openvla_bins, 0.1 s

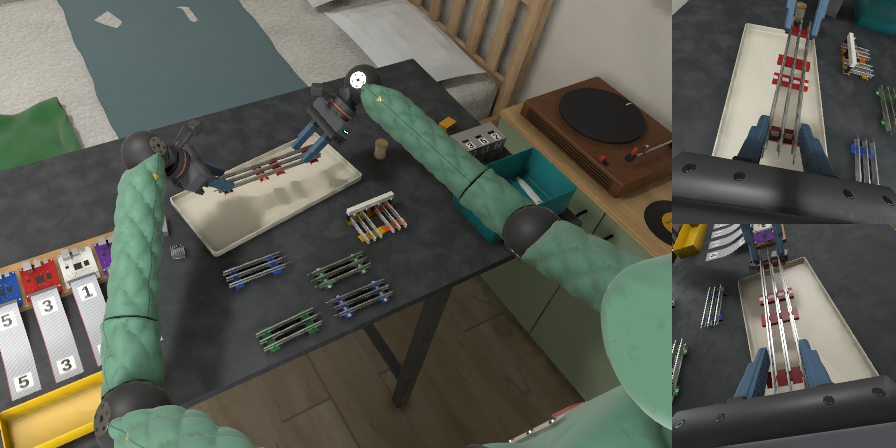R -80 -171 1380, -68 70 23, -51 -68 53, 38. L -250 -101 1305, 58 17 80, 52 68 -52, 38. Camera 1058, 7 -65 -76

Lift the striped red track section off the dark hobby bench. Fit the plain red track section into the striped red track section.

129 127 128 128 128 128 0 128 128 128 128 128 128 65
